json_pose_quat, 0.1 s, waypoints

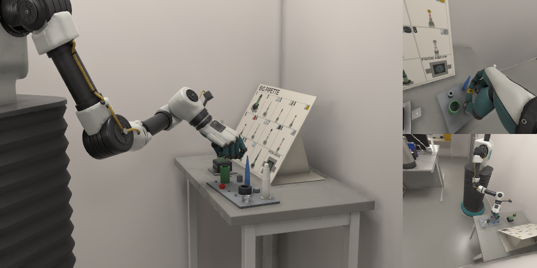R 451 -474 88, 33 -7 -94, -10 -99 4, 4, tips 18 33 106, 19 60 108, 7 44 66, -10 42 58, -21 41 53. Base. Camera -945 -1038 468, 89 42 -20, 43 -90 -1
{"arm": {"position": [0.451, -0.474, 0.088], "rotation": [0.028, 0.984, -0.045, 0.168], "gripper": 0.004, "thumb": [0.018, 0.033, 0.106], "index": [0.019, 0.060, 0.108], "middle": [0.007, 0.044, 0.066], "ring": [-0.010, 0.042, 0.058], "little": [-0.021, 0.041, 0.053]}, "base": [0.000, 0.000, 0.000]}

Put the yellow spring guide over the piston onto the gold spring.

{"arm": {"position": [0.508, -0.438, 0.153], "rotation": [0.027, 0.985, -0.045, 0.166], "gripper": 0.001, "thumb": [0.018, 0.034, 0.105], "index": [0.019, 0.057, 0.107], "ring": [-0.010, 0.043, 0.058], "little": [-0.021, 0.040, 0.053]}, "base": [0.000, 0.000, 0.001]}
